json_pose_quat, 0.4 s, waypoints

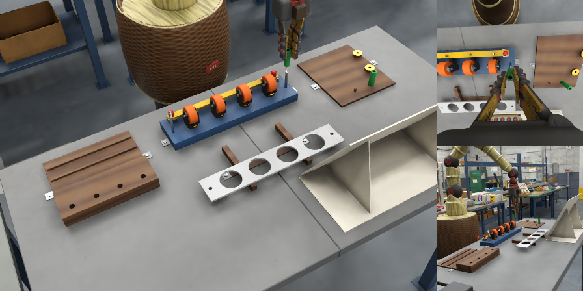R 509 26 160, -1 -1 -100, 24 97 -1, 16. Camera 1237 -832 992, -53 43 -73, 67 74 -5
{"arm": {"position": [0.509, 0.026, 0.160], "rotation": [0.004, -0.123, -0.992, 0.004], "gripper": 0.016}}

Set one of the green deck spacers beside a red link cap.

{"arm": {"position": [0.510, 0.026, 0.152], "rotation": [0.003, -0.123, -0.992, 0.003], "gripper": 0.008}}
